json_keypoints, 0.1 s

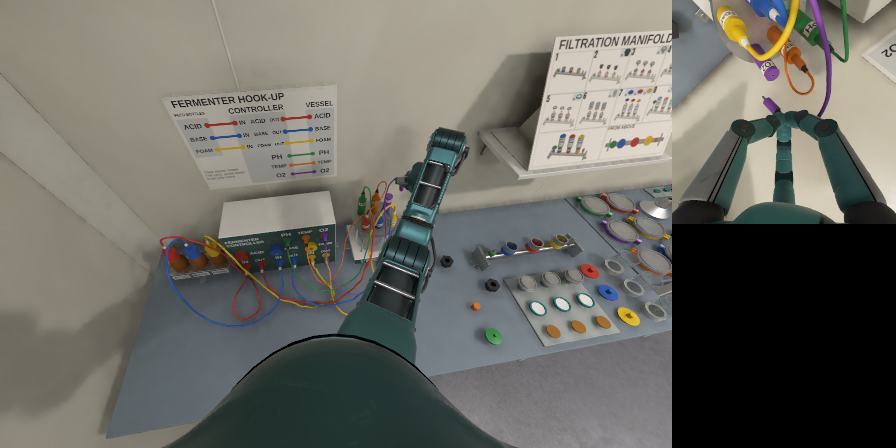R 678 -213 339, 68 24 -70, 55 47 70, 0, tips 0 -5 153, 6 4 153, -6 4 153. Base. Camera 105 -1 869, 61 -1 -79, -1 -100 0
{"arm": {"points": [596.8, -242.2, 422.1, 672.4, -217.6, 331.7, 683.4, -208.3, 345.6], "thumb": [0.0, -4.8, 152.6], "index": [6.3, 3.7, 152.7], "middle": [-6.5, 3.8, 152.6]}, "base": [0.0, 0.0, 0.000]}

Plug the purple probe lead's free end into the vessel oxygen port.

{"arm": {"points": [611.1, -235.6, 412.1, 676.2, -206.5, 312.9, 703.5, -190.1, 346.4], "thumb": [0.0, 17.2, 137.8], "index": [-20.5, -12.2, 130.8], "middle": [20.3, -11.1, 131.7]}}
